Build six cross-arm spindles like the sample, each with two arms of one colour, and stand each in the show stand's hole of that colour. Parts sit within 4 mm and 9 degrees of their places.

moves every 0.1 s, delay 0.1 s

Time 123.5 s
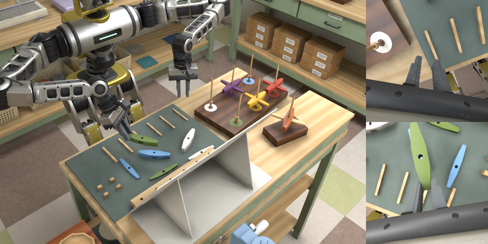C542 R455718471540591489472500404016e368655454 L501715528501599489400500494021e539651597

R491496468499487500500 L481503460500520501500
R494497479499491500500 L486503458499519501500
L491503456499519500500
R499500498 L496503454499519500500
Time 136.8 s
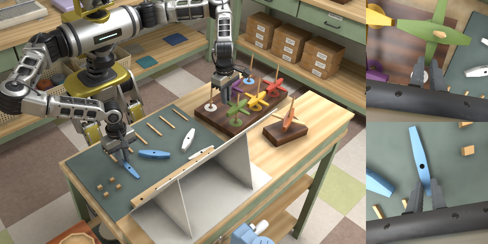C542 R450737460508599491424500435015e379658453 L545716519510599491431501427011e539651595

L501518500
L501511500
L500505500
hold
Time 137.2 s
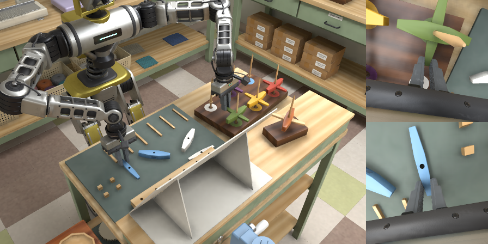C542 R450737460508599491424500435015e379658453 L545723519510599491431500427011e540655595

hold
hold
L500500499500500500513
hold
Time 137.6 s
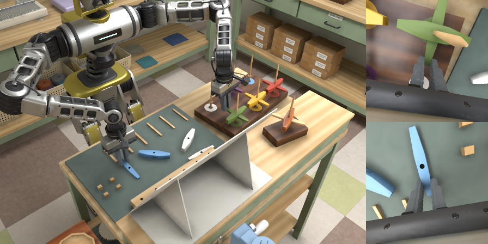C542 R450737460508599491424500435015e379658453 L545723519510599491431500427011e540655595

hold
hold
R500495500 L500493500
R500483500 L500480500500501500500
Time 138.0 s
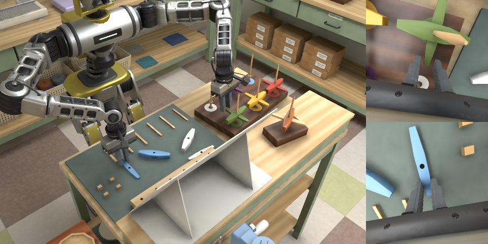C542 R450737460508599491424500435015e379658453 L545723519510599491431500427024e540655594

R502473508 L497474496499505500506e499489502
R506472524500498500500 L491479491498512500500e499490497
R510476537 L487488487498517500500e499494494
R511483544500497500500 L486495486498518500500
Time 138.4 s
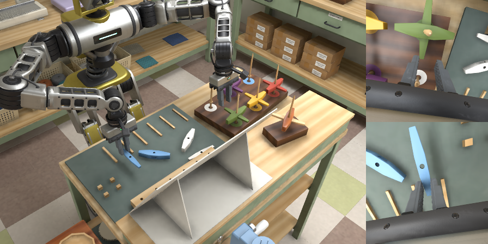C542 R452727467508599491425500434015e380654454 L543713516509599488423499436030e539651595

R512489548500497500500 L486499486498518499500
R512491549500497500500 L486501486498518499500
R512492549500497500500 L486502486498518500500
R512493549501497500500 L486502486497518500500
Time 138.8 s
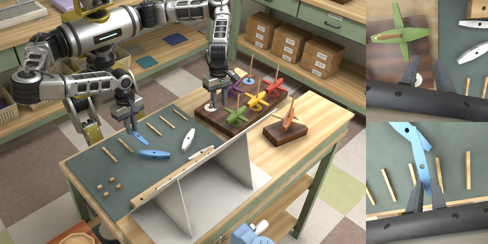C542 R457722487508599491427499431015e391651455 L537713510506598483409499459030e539651591

R513493549501497500500 L486502486497519500500
R512494549500497500500 L485502486498519500500
R512493548500497500500 L486502486498518500500
R512493547 L486502486498518499500
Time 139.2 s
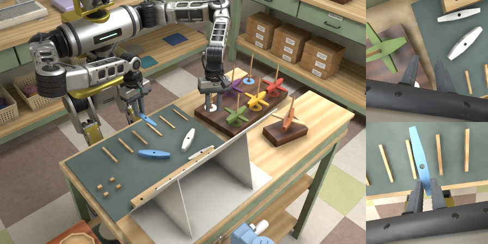C542 R462719508508599491431499428015e408649460 L530714504501598479401498486030e539653587

R511494541501498500500 L486502487497518499500
R508496533 L485502486497518500500
R505497521500498499500 L486502486498518500500
R502499509500499499500 L485502486498518500500
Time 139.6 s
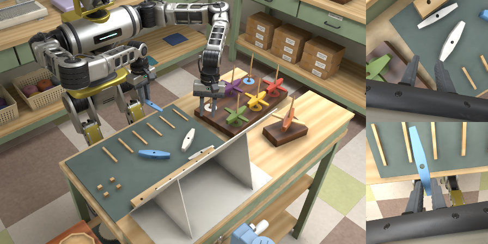C542 R466716524508599492432500426015e422648469 L524715498495597475401498513030e538654583

L485502487498518500500e497501488
R500500500e500497501 L485502487498518501500e496501486
L486501487498518501500
L486501487498518501500
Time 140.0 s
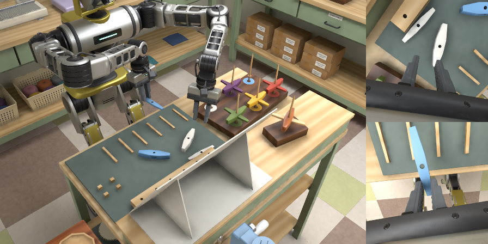C542 R466716526509599492433500426015e424647470 L518716492488596475408498539030e537655577

L485502487498518501500
L485503488498518502500
L485502488498518502500
L485502488499518502500
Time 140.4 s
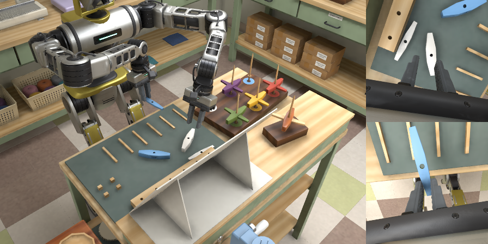C542 R466716526509599492433500426015e424647470 L512716487479595477422498563030e535657571

L485502487499518502500
L485502487499518502500
L485502488499518502500
L485501488499518502500
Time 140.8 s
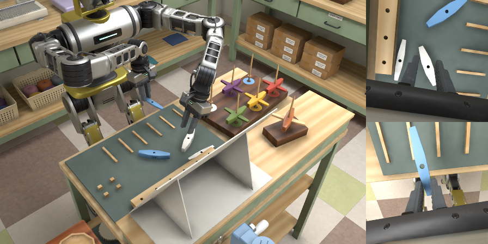C542 R466716526509599492433500426015e424647470 L505717481471594482442497581030e532660563

L485502488499518502500
L486502488498518502500
L486502489498519502500
L486502489499519502500
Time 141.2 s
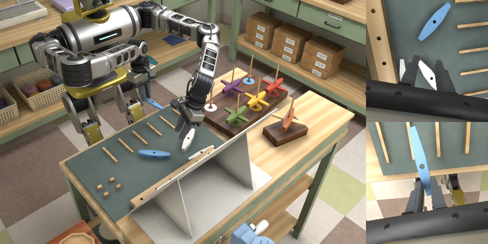C542 R466716526509599492433500426015e424647470 L499718476464593489466498594030e527663555

L486503488499518502500
L486503488499518501500
L487506488499518501500
L487508488499517502500
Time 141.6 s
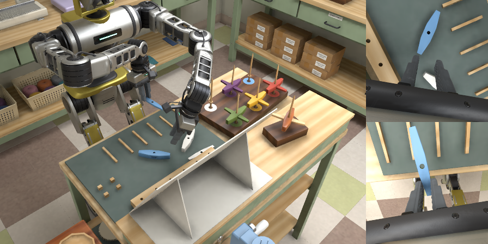C542 R466716526509599492433500426015e424647470 L493719471460592499493499600030e518665545

L489513491499514502500
L492519495499509501500
L496518498499505500500
hold
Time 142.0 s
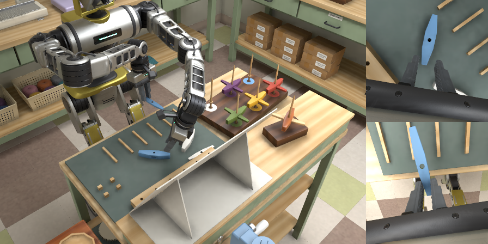C542 R466716526509599492433500426015e424647470 L489726468458590505511500599030e509668537

L500502499
hold
hold
L501507500501499500500
L501513500
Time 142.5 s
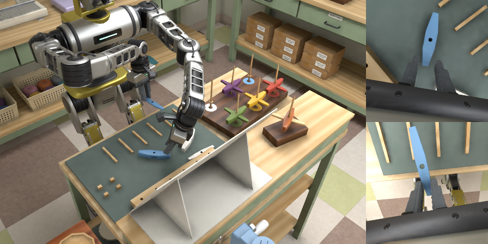C542 R466716526509599492433500426015e424647470 L489727468458591505512500599030e508670536

L501516500
L501515500
L500515500
L499514500
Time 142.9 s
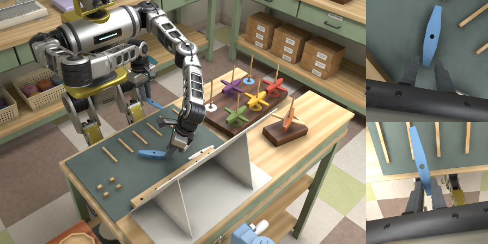C542 R466716526509599492433500426015e424647470 L489733468458591505511499599030e506673536

L499508500
L500503500
hold
L500500500500499500470
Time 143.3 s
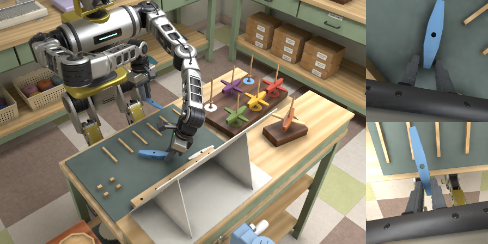C542 R466716526509599492433500426015e424647470 L489737468458591505511499599030e504675535

hold
hold
hold
hold
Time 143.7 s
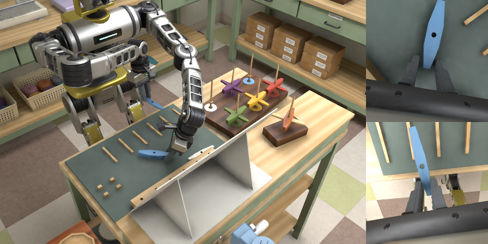C542 R466716526509599492433500426015e424647470 L489737468458591505511499599030e505675536

hold
hold
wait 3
R510500491 L500487500
R520500482 L501474501500499500500
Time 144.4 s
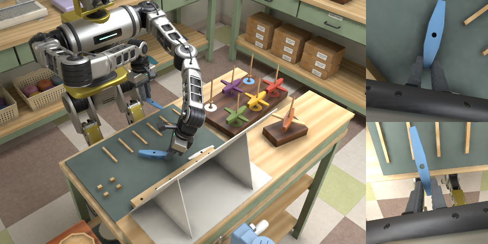C542 R466716526509599492433500426015e424647470 L489737468458591505511499599016e505675536

R522500479 L506470508500494500500
R519500483 L511475516500487500500
R511500490 L514481521500483500500
L513488523500482501500e535491535
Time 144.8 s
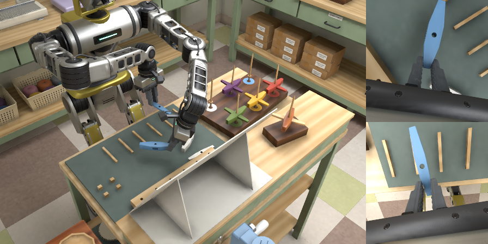C542 R475716518509599492433500426015e423648469 L491726471458591501501500600016e515669542

R500500499 L513492522500482501500
L515494522500483500500
L515494522500483500500
L515494523500482501500
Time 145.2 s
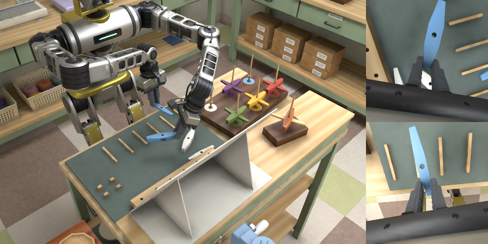C542 R476716517509599492433500426015e423648469 L497722481460591489474500597016e528666558

L515495523500482500500
L515495523500482500500
L514495523500482500500
L513494524500482501500
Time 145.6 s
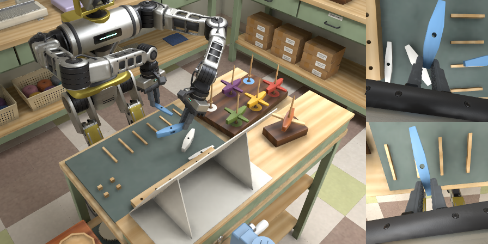C542 R476716517509599492433500426015e423648469 L504719490464591479450500586016e536664573

L510495525500483500500
L506496527500485500500
L497497524500490500500
L490498520500495501500
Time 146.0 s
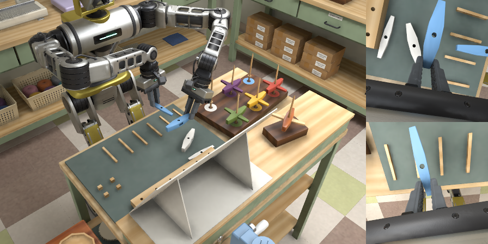C542 R476716517509599492433500426015e423648469 L508717501470591470429501571016e540662588

L492499511501498500500
L497500504
L500500500500500500500
hold
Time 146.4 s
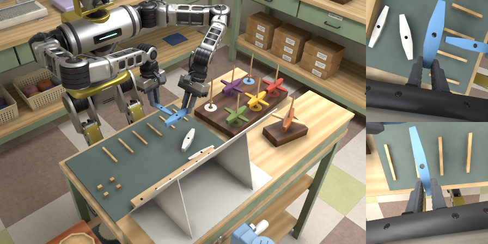C542 R476716517509599492433500426015e423648469 L505717507472591469426500567016e540661593

L500500500
hold
hold
R502500500499501500500
R503500500499502500500
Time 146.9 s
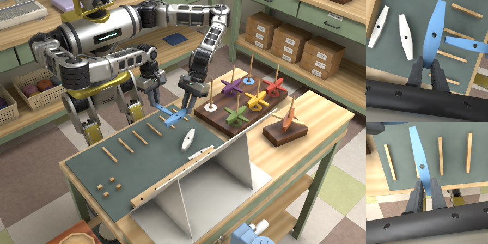C542 R476716517509599492433500426015e423648469 L505717507472591469426500567016e540661593

R503500500499502499500
R504500499499502499500
R505500497
R506500495
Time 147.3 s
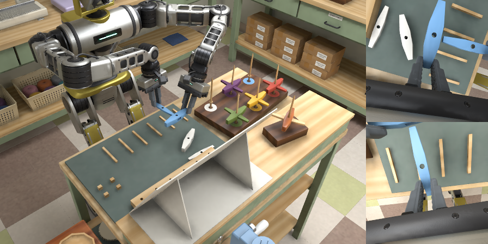C542 R477716517510599490431499428015e424648470 L505717507472591469426500567016e540661593

R507500494
R508500492
R511500489
R515499485
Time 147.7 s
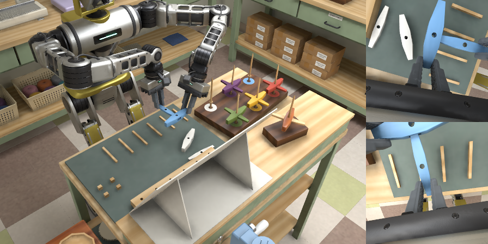C542 R481716514510599490431499428015e424648470 L505717507472591469426500567016e540661593

R517499484
R517499484
R516500485
R514500486
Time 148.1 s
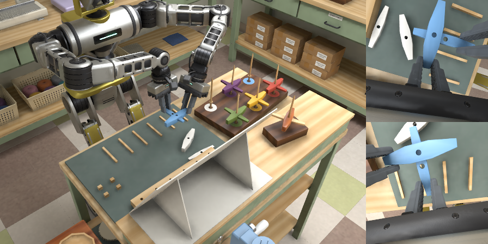C542 R488716507509599490430499428015e425649470 L505717507472591469426500567016e540661593

R509500491
hold
hold
hold
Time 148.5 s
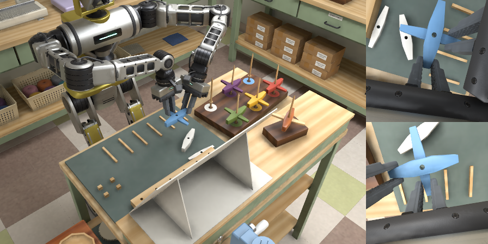C542 R491716504510599490431499428015e426650471 L505717507472591469426500567016e540661593

R500500500500500500513
hold
hold
hold
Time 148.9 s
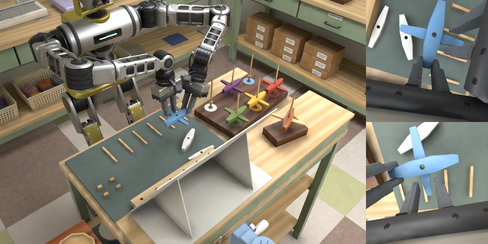C542 R491716504510599490431499428028e426650471 L505717507472591469426500567016e540661593

R496494504
R490485510
R489479510500496499500
R493480504500489498500
